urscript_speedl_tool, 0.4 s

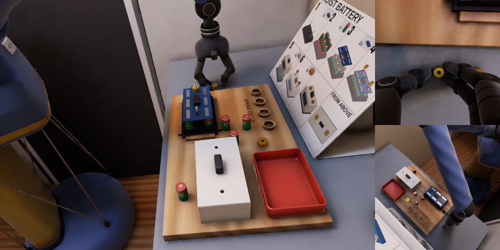R 28 493 806, 0 100 0, -100 0 2, 24, tips 0 -24 176, 15 24 178, -15 22 178. Base. Camera 515, -9 64 76, 99 15 0

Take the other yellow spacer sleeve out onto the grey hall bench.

speedl(in_tool([0.018, 0.007, -0.067, 0.00, 0.00, 0.00]), a=5)
rq_move(221)
set_thumb([0.000, -0.001, 0.002])
set_index([0.000, -0.005, -0.003])
set_middle([0.000, 0.004, 0.001])
set_base([0.000, 0.000, 0.000])
